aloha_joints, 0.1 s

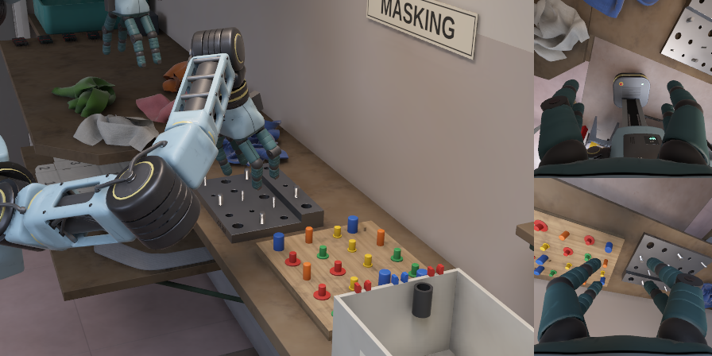R joints 150 72 -117 110 -73 100 126, 430 -335 165, 27 0 -96, 0 100 0, 59, tips 19 -36 131, 19 39 131, -19 39 131, -19 -39 131. L joints 148 5 -134 51 -27 106 -59, 486 103 271, 0 0 -100, 0 -100 0, 112, tips 19 66 131, 19 -66 131, -19 -66 131, -19 66 131. Torso joints 474. Base. Camera -342 -1242 667, 61 68 -40, 75 -67 0
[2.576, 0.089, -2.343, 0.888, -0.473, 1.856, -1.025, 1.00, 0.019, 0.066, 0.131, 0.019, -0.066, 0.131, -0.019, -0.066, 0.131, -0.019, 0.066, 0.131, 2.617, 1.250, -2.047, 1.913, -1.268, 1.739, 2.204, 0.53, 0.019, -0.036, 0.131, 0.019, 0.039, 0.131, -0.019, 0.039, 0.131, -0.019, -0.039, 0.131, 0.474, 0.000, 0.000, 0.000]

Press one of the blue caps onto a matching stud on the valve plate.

[2.575, 0.089, -2.344, 0.888, -0.473, 1.856, -1.025, 1.00, 0.019, 0.066, 0.131, 0.019, -0.066, 0.131, -0.019, -0.066, 0.131, -0.019, 0.066, 0.131, 2.527, 1.399, -2.094, 2.004, -1.477, 1.557, 2.151, 0.34, 0.019, -0.024, 0.131, 0.019, 0.027, 0.131, -0.019, 0.027, 0.131, -0.019, -0.027, 0.131, 0.474, 0.000, 0.000, 0.000]
